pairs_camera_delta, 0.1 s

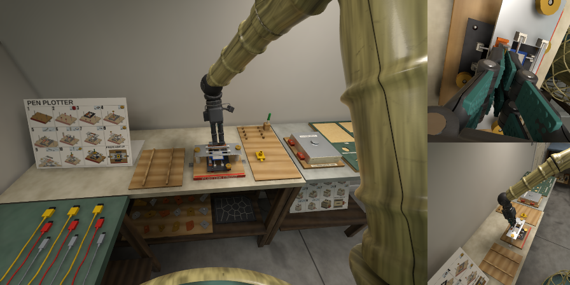R 19 -11 713, 11 92 38, 7 37 -93, 2. Base. Head -3 39. Camera 550, 0 -78 -63

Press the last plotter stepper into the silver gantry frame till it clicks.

position x=+0 y=+3 z=+3 grip=-2 | base forward=+0 left=+0 turn_left=+0.0
